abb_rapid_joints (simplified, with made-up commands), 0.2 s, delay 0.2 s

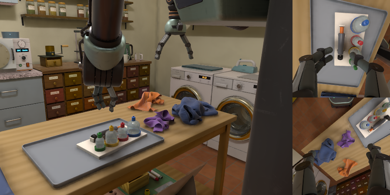R joints 61 -22 47 -11 -110 -74, 642 -27 341, 0 0 -100, 0 100 0, 126, tips 0 -75 146, 12 74 147, -12 74 147. L joints 29 5 71 8 -99 39, 580 264 145, 4 -6 -100, -77 -64 1, 42, tips 0 30 145, 12 -29 147, -12 -29 147. Torso joints 886. Base. Camera -309 260 429, 95 -17 -27, -17 -99 2
T_ROB_R: MoveAbsJ [61.3,-22.1,47.0,-11.2,-109.7,-74.2], v10, fine, tool0;
T_ROB_R: g_MoveTo 126.1;
T_ROB_R: Set_thumb [0.0,-74.9,145.6];
T_ROB_R: Set_index [11.5,73.7,146.7];
T_ROB_R: Set_middle [-11.5,73.7,146.7];
T_ROB_L: MoveAbsJ [29.4,5.0,71.3,8.1,-98.6,38.9], v10, fine, tool0;
T_ROB_L: g_MoveTo 41.9;
T_ROB_L: Set_thumb [0.0,29.9,145.2];
T_ROB_L: Set_index [11.5,-29.2,146.5];
T_ROB_L: Set_middle [-11.5,-29.1,146.7];
Set_torso [886.0];
Set_base [0.0,0.0,0.0];

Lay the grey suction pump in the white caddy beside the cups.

T_ROB_R: MoveAbsJ [61.1,-22.1,47.3,-11.2,-109.8,-74.2], v10, fine, tool0;
T_ROB_R: Set_index [11.5,73.6,146.8];
T_ROB_R: Set_middle [-11.5,73.6,146.8];
T_ROB_L: MoveAbsJ [31.5,3.2,72.7,2.8,-103.9,38.4], v150, fine, tool0;
T_ROB_L: Set_thumb [0.0,30.4,145.1];
T_ROB_L: Set_index [11.5,-29.4,146.5];
T_ROB_L: Set_middle [-11.5,-29.6,146.6];
